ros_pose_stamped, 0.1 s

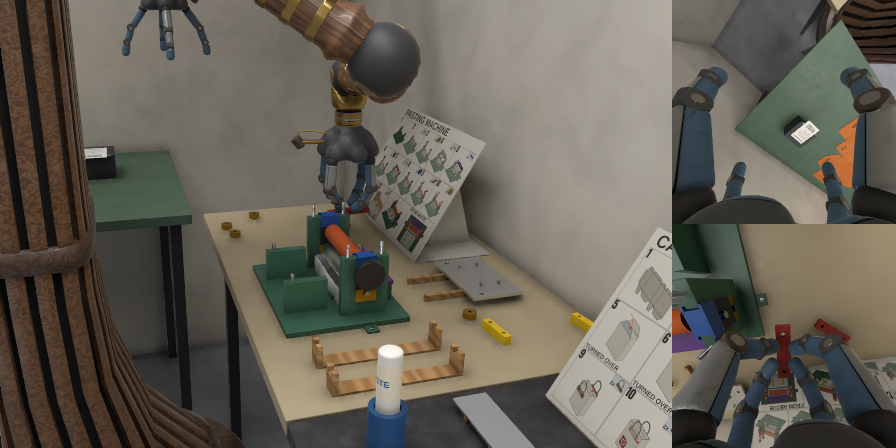R 524 13 116, 1 1 -100, 80 60 2, 24, tips 0 -22 177, 21 1 176, 2 22 176, -23 -2 177. L 203 661 383, 0 0 -100, 0 -100 0, 195, tips 0 110 179, 110 0 179, 0 -110 179, -110 0 179. Base. Camera 51 -1338 605, 30 89 -35, 95 -31 2
right_pose: {position: {x: 0.5244, y: 0.0125, z: 0.1164}, orientation: {x: 0.449, y: 0.894, z: 0.006, w: 0.005}}
right_gripper: {position: 0.0244}
right_thumb: {thumb_x: 0.0000, thumb_y: -0.0224, thumb_z: 0.1768}
right_index: {index_x: 0.0212, index_y: 0.0015, index_z: 0.1762}
right_middle: {middle_x: 0.0021, middle_y: 0.0216, middle_z: 0.1759}
right_ring: {ring_x: -0.0226, ring_y: -0.0016, ring_z: 0.1767}
left_pose: {position: {x: 0.2035, y: 0.6607, z: 0.3825}, orientation: {x: 1.000, y: 0.000, z: -0.001, w: 0.001}}
left_gripper: {position: 0.1954}
left_thumb: {thumb_x: 0.0000, thumb_y: 0.1097, thumb_z: 0.1789}
left_index: {index_x: 0.1097, index_y: 0.0000, index_z: 0.1789}
left_middle: {middle_x: 0.0000, middle_y: -0.1098, middle_z: 0.1788}
left_ring: {ring_x: -0.1098, ring_y: 0.0000, ring_z: 0.1788}
base: {forward: 0.0000, left: 0.0000, turn_left: 0.000}

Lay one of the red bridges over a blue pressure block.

right_pose: {position: {x: 0.5140, y: -0.0013, z: 0.1437}, orientation: {x: 0.437, y: 0.899, z: 0.002, w: 0.002}}
right_gripper: {position: 0.0096}
right_thumb: {thumb_x: 0.0000, thumb_y: -0.0200, thumb_z: 0.1754}
right_index: {index_x: 0.0168, index_y: -0.0003, index_z: 0.1739}
right_middle: {middle_x: 0.0003, middle_y: 0.0174, middle_z: 0.1737}
right_ring: {ring_x: -0.0184, ring_y: 0.0009, ring_z: 0.1743}
left_pose: {position: {x: 0.2038, y: 0.6608, z: 0.3824}, orientation: {x: 1.000, y: 0.000, z: -0.001, w: 0.001}}
base: {forward: -0.0001, left: 0.0001, turn_left: 0.000}
